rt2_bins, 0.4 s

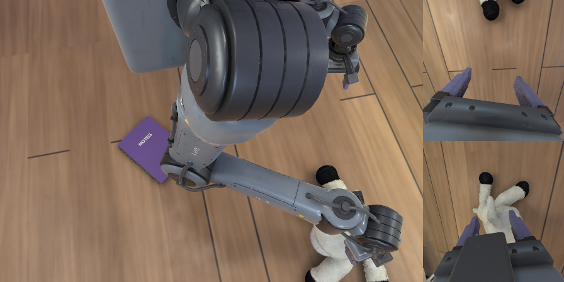R 334 -433 252, 27 -18 -95, -96 -17 -24, 67. L 385 11 269, 5 -9 -99, -97 25 -8, 94. Base. Camera -35 -415 1052, 8 38 -92, 98 -20 0

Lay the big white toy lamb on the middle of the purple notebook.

0 136 123 99 128 128 128 92 128 128 128 128 128 128 0 128 128 128
